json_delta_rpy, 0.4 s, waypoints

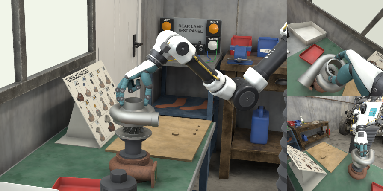R 589 -295 254, 11 22 -97, 92 -40 1, 60, tips 14 15 124, 23 90 127, 6 91 126, -10 43 56, -22 42 51. Base. Camera 1161 1075 655, -39 -89 -25, -92 40 2

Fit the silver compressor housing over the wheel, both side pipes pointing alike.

{"arm": {"position": {"x": 0.0, "y": 0.0, "z": -32.0}, "rotation": {"roll": 0.0, "pitch": -0.2, "yaw": 0.0}, "grip": 0.47, "thumb": {"thumb_x": 2.1, "thumb_y": 33.0, "thumb_z": -9.0}, "index": {"index_x": -1.2, "index_y": -9.4, "index_z": 0.6}, "middle": {"middle_x": 0.5, "middle_y": -23.5, "middle_z": -4.2}, "ring": {"ring_x": 0.2, "ring_y": -0.5, "ring_z": 0.1}, "little": {"little_x": 0.4, "little_y": -0.1, "little_z": 0.0}}, "base": {"forward": -0.1, "left": 0.4, "turn_left": 0.0}}
